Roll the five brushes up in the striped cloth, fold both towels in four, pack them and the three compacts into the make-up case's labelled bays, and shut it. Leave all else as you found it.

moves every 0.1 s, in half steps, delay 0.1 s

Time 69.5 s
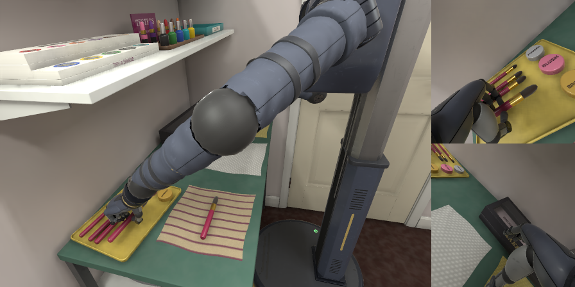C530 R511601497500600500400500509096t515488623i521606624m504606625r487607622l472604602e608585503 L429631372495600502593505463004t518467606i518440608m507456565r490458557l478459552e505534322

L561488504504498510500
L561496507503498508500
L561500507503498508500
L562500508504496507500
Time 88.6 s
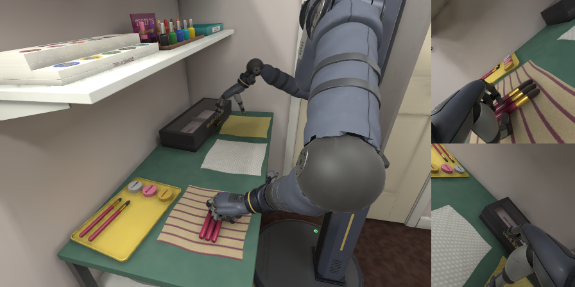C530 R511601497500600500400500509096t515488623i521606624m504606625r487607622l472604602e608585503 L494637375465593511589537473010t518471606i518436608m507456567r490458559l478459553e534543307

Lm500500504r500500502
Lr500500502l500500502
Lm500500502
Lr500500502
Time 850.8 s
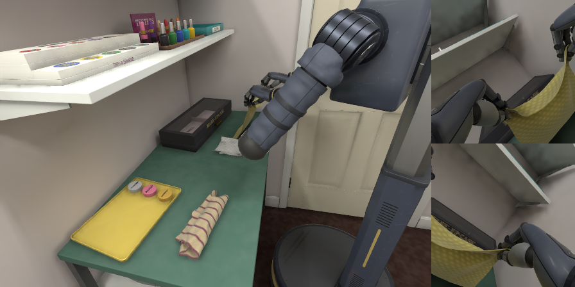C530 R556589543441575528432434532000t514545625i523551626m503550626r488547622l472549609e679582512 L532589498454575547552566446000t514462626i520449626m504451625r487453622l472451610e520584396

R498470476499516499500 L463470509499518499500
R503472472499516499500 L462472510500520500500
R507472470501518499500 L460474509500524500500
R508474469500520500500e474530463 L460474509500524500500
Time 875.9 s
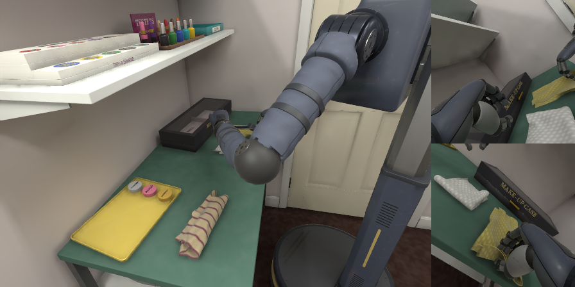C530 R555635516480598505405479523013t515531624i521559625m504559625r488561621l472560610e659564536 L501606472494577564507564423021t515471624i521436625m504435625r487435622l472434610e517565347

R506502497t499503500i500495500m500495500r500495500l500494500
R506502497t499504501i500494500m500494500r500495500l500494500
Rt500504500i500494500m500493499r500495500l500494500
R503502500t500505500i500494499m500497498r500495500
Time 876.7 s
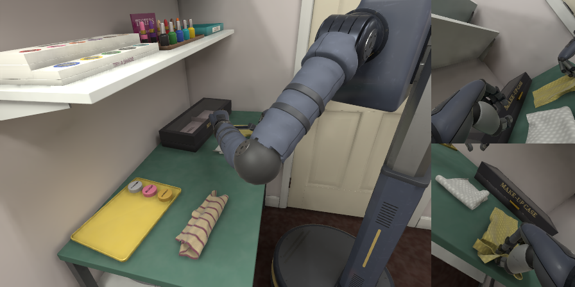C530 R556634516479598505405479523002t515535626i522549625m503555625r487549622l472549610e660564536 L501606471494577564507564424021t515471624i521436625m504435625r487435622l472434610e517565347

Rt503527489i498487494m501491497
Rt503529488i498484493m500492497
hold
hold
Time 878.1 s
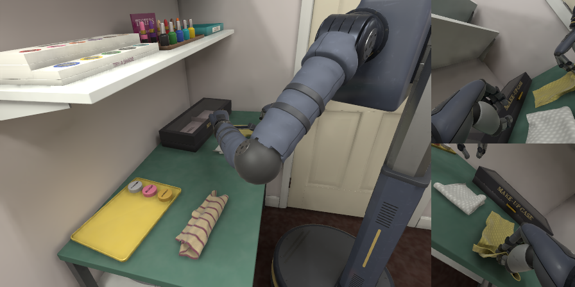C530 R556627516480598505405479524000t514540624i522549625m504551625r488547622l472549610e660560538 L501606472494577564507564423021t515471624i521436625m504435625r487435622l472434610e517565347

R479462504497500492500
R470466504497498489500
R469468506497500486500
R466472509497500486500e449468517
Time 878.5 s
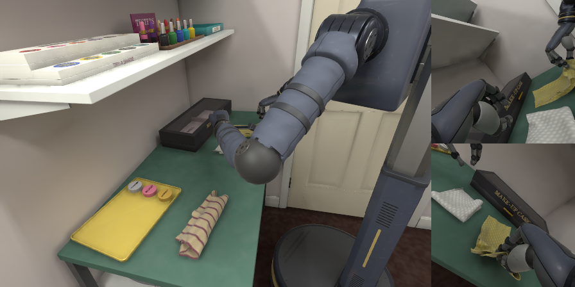C530 R552619517487599503404486523000t514540624i522549625m504551625r488547622l472549610e652554542 L501606472494577564507564423021t515471624i521436625m504435625r487435622l472434610e517565347

R466478509496500487500
R463482509496500487500
R463484509497500486500
R463488509497500486500
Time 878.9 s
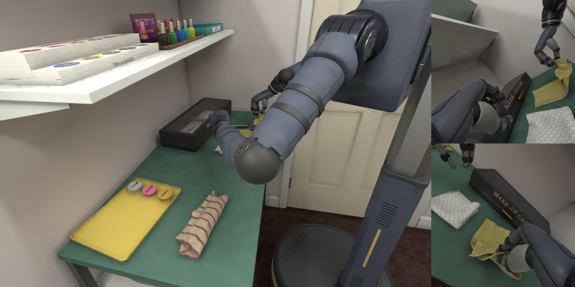C530 R545614518497600501403497524000t514540624i522549625m504551625r488547622l472549610e641548544 L501606472494577564507564423021t515471624i521436625m504435625r487435622l472434610e516565347

R465490507497500486500
R472494506497500489500
R479496504499500493500
R489498503
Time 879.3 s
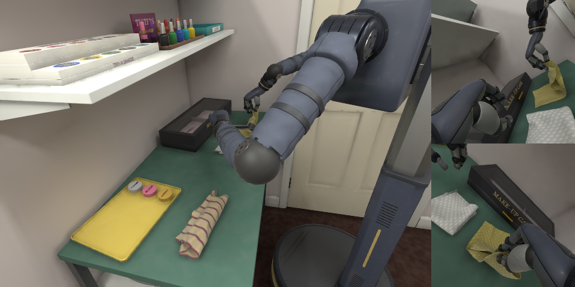C530 R539613520505600499403506524000t514540624i522549625m504551625r488547622l472549610e634546544 L501606472494577564507564423021t515471624i521436625m504435625r487435622l472434610e516565347

hold
hold
hold
hold
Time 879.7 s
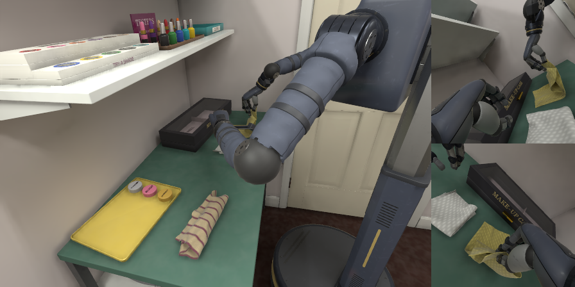C530 R537612520507600498403507524000t514540624i522549625m504551625r488547622l472549610e632546544 L501606472494577564507564423021t515471624i521436625m504435625r487435622l472434610e516565347

hold
hold
R489502503499500496500
R477504506499500493500
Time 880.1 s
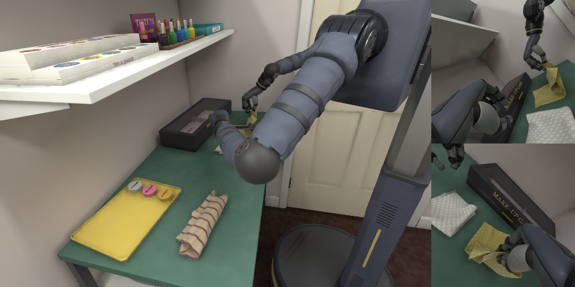C530 R537612520507600498403507524000t514540624i522549625m504551625r488547622l472549610e631546543 L501606472494577564507564423021t515471624i521436625m504435625r487435622l472434610e516565347

R466506509499500490500
R459510510499500487500
R456514510497500486500e441492480
R458516509497500486500e442494476
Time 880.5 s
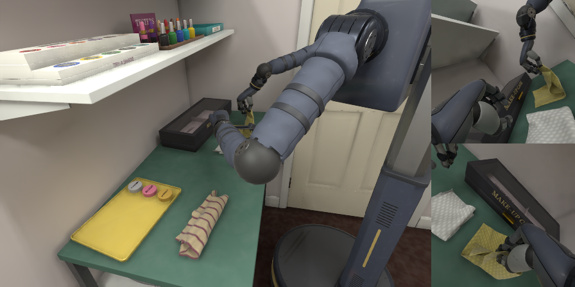C530 R531614522514599497404514524000t514540624i522549625m504551625r488547622l472549610e623545541 L501606472494577564507564423021t515471624i521436625m504435625r487435622l472434610e516565347

R460518509496500487500e443500472
R462522510496500487500
R465528510499500487500
R466532509499500487500
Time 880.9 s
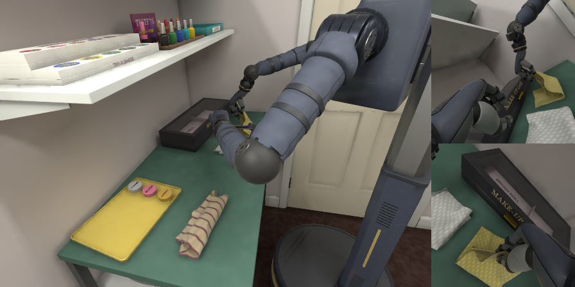C530 R523618524524597494406525523000t514540624i522549625m504551625r488547622l472549610e611545535 L501606472494577564507564423021t515471624i521436625m504435625r487435622l472434610e517565347

R470534504497500489500
R476536504497500489500
R482534504499500490500
R486532503499500493500
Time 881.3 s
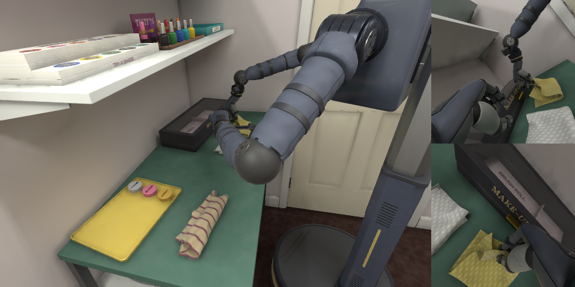C530 R516626525534594491409535522000t514540624i522549625m504551625r488547622l472549610e597549523 L501606472494577564507564423021t515471624i521436625m504435625r487435622l472434610e517565347

R490526501500500494500
R494518500
R497508500501500499500
hold
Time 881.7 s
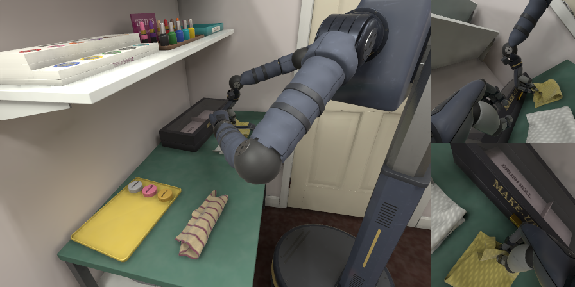C530 R514631525538592491410539522000t514540624i522549625m504551625r488547622l472549610e593550518 L501606471494577564507564423021t515471624i521436625m504435625r487435622l472434610e517565347

hold
hold
R499502496500500503500
R496504493500500506500
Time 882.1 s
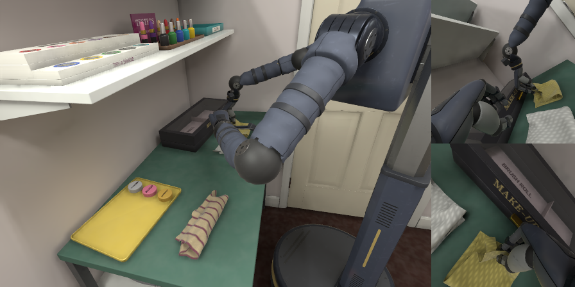C530 R514631525538592491410539522000t514540624i522549625m504551625r488547622l472549610e593550518 L501606472494577564507564423021t515471624i521436625m504435625r487435622l472434610e517565347

R497504492501500507500
R496502493501500507500
R496502496
hold
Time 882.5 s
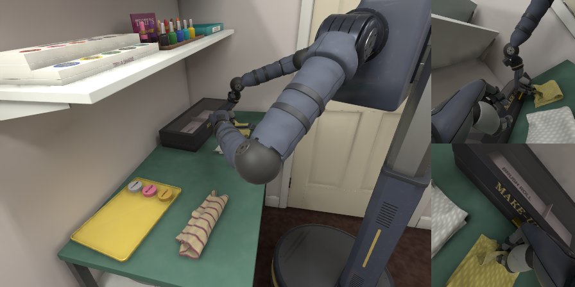C530 R513632524533594492409534522000t514540624i522549625m504551625r488547622l472549610e595551519 L501606472494577564507564423021t515471624i521436625m504435625r487435622l472434610e517565347

hold
hold
R499500501501500504500
R497500503501500507500t504519492i498489495m501497498r500503500l500503500
R497500503503500508500t502506497i499502500m500504499r500507500l499507500
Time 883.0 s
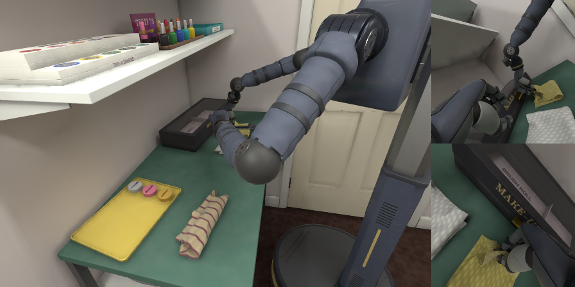C530 R513632524531595492408532522000t514540624i522549625m504551625r488547622l472549610e595552520 L501606471494577564507564423021t515471624i521436625m504435625r487435622l472434610e517565347

R496500501501500510500t501495500i499509500m500509500r500512500l500512500
R494500503503500511500t502493500i500510500m500509500r500509500
R492500503503502514500t502492501i500513500m500508501r500508500
R490500501504500516500i500506500m500503501l501504500
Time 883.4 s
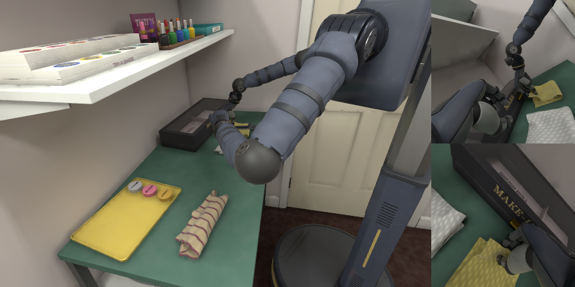C530 R511632525525597494406526523005t514537624i521556625m504558625r488557621l472559610e597552522 L501606472494577564507564423021t515471624i521436625m504435625r487435622l472434610e517565347

R492500503504500516500t500499500i500501500
R489498503504500516500e513498513
R489494503503500517500
R492480503504500521500
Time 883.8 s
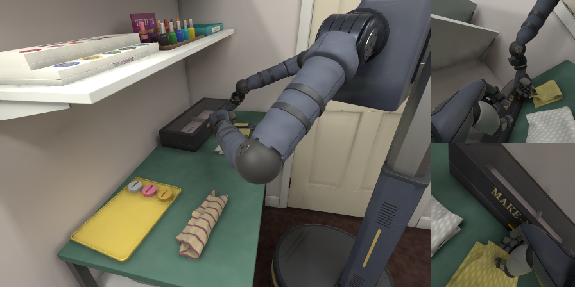C530 R510633525515599497404515524012t515533624i521561626m504558625r488560621l473563610e601553524 L501606471494577564507564424021t515471624i521436625m504435625r487435622l472434610e517565347

R499468501504500524500
R510458499504500521500m500504500
R520458494504500516500m500501500
R524458493503500514500
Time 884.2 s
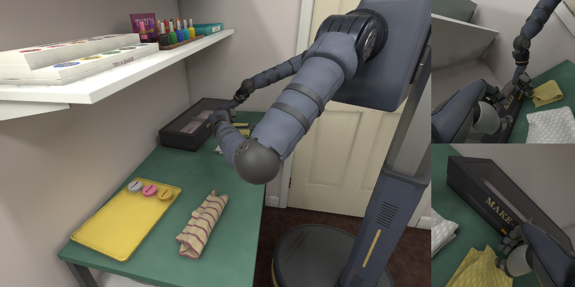C530 R509627525499600500403499524013t515533624i521561625m504561625r488561621l473563610e608552531 L501606472494577564507564423021t515471624i521436625m504435625r487435622l472434610e517565347

R523462494503500514500m500499500
R514476497
hold
hold
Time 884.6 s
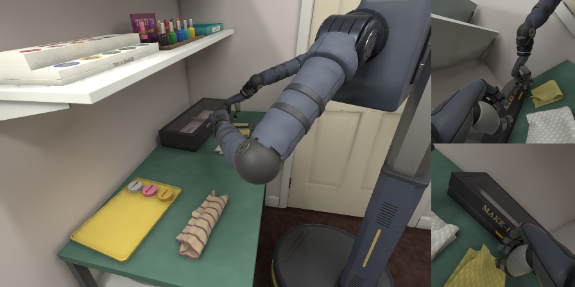C530 R513619524490599503404489524013t515533624i521561625m504561625r488561621l473563610e617552535 L501606472494577564507564424021t515471624i521436625m504435625r487435622l472434610e517565347

hold
hold
hold
R500496500501500507500t500491500i500509500m500509500r500509500l500508500
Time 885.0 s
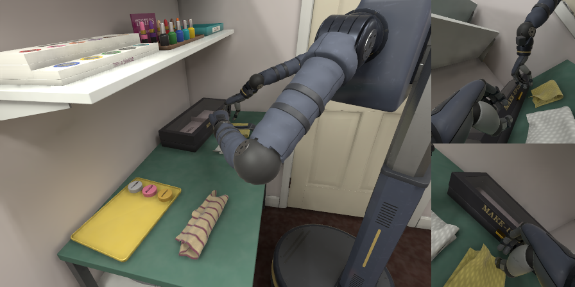C530 R513619524490599503403490524013t515533624i521561625m504561625r488561621l473563610e617552535 L501606472494577564507564423021t515471624i521436625m504435625r487435622l472434610e517565347

R500490500503502511500t500483500i500517500m500513500r500513500l500514500e516506504
R499486501504504518500t500476500i500521500m500519500r500519501l499523500e523514503
R496482501506504523500t500473500i500527500m500522501r500522501l500522498
R496486501507506524500t500480500m500518501r500518501l500517497
